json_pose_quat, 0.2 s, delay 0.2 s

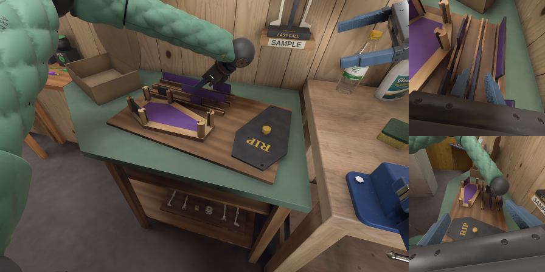R 614 -186 260, 20 90 -38, 96 -9 28, 110. L 810 173 20, 17 70 -70, 97 -23 0, 32. Camera 143 14 398, 71 15 -69, 20 -98 0
{"right": {"position": [0.614, -0.186, 0.260], "rotation": [0.278, -0.560, -0.615, -0.480], "gripper": 0.110}, "left": {"position": [0.810, 0.173, 0.020], "rotation": [0.241, -0.723, -0.571, -0.306], "gripper": 0.032}}

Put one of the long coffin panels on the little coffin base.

{"right": {"rotation": [0.279, -0.560, -0.615, -0.480]}, "left": {"position": [0.810, 0.173, -0.001]}}
